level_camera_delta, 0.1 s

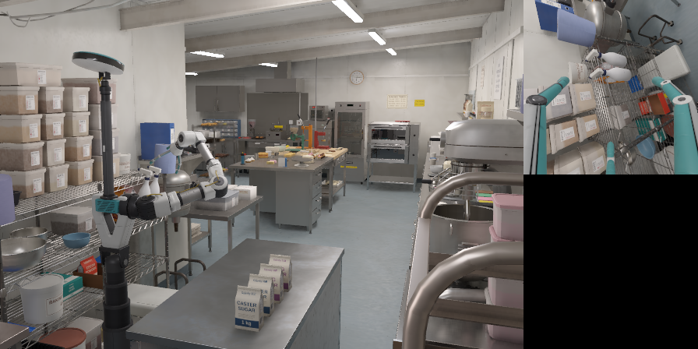R -586 402 2961, -55 54 63, -6 74 -67, 175, tips 0 -96 199, 83 48 199, -83 48 200. Base. Camera 1199, 0 16 99, 100 0 0

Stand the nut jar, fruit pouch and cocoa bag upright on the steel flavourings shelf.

R483548490507493500500t500500500i500500500m500500500 B500500500
